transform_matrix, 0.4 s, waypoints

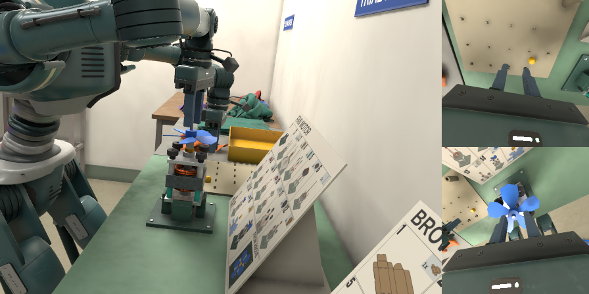R 349 -23 239, 1 1 -100, -18 -98 -1, 34. L 362 261 102, -1 -1 -100, 0 -100 1, 32. Base. Camera 520 -864 421, -12 96 -27, 98 15 11
right matrix: 0.984 -0.179 0.005 0.349 -0.180 -0.984 0.013 -0.023 0.003 -0.014 -1.000 0.239; gripper: 0.034
left matrix: 1.000 -0.004 -0.006 0.362 -0.004 -1.000 -0.006 0.261 -0.006 0.006 -1.000 0.102; gripper: 0.032
base: 0.000 0.000 0.000

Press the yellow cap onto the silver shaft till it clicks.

right matrix: 0.991 -0.133 0.007 0.344 -0.133 -0.991 0.008 -0.093 0.006 -0.009 -1.000 0.253; gripper: 0.040
left matrix: 1.000 -0.004 -0.006 0.363 -0.004 -1.000 -0.006 0.248 -0.006 0.006 -1.000 0.097
